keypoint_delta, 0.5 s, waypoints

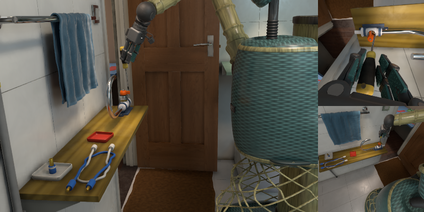R -153 178 1493, -42 88 22, -44 1 -90, 34. Base. Camera 457, -1 27 96, 100 4 0

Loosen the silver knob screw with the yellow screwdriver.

R502498499476493482503491544 B500500500
